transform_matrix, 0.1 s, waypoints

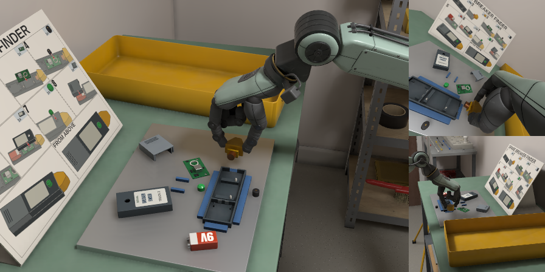R 527 -132 65, 0 -1 -100, 83 -55 1, 15, tips 19 33 148, 21 81 150, 8 54 76, -14 51 68. Camera 722 608 600, -15 -81 -56, -98 18 0
matrix: 0.555 0.832 0.004 0.527 0.832 -0.555 -0.014 -0.132 -0.009 0.011 -1.000 0.065; gripper: 0.015; thumb: 0.019 0.033 0.148; index: 0.021 0.081 0.150; middle: 0.008 0.054 0.076; ring: -0.014 0.051 0.068

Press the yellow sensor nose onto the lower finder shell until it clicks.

matrix: 0.440 0.898 0.009 0.530 0.898 -0.440 -0.007 -0.112 -0.002 0.012 -1.000 0.055; gripper: 0.001; thumb: 0.025 0.075 0.130; index: 0.028 0.038 0.129
